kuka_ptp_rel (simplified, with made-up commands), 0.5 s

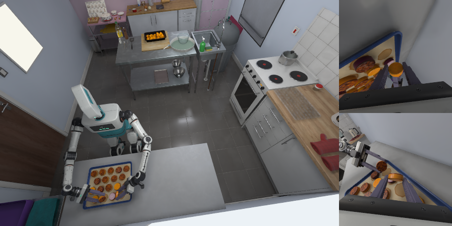R joints 72 13 -43 46 91 -68 -18, 699 -9 865, 29 79 -54, 66 -57 -49, 51. L joints 73 32 -59 52 118 -61 81, 697 122 863, 35 -82 -46, 85 8 52, 51. Torso joints 198. Base. Camera 832 592 2138, -55 3 -83, 14 99 -5

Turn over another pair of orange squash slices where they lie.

R: PTP_REL {A1 -3.45, A2 -0.50, A3 0.44, A4 -1.29, A5 -0.16, A6 1.99, A7 -35.04}
R: GRIP(48.0)
L: PTP_REL {A1 -3.09, A2 -0.14, A3 -2.24, A4 -2.10, A5 4.94, A6 2.53, A7 24.86}
L: GRIP(47.9)
SET_torso({t1 1.5})
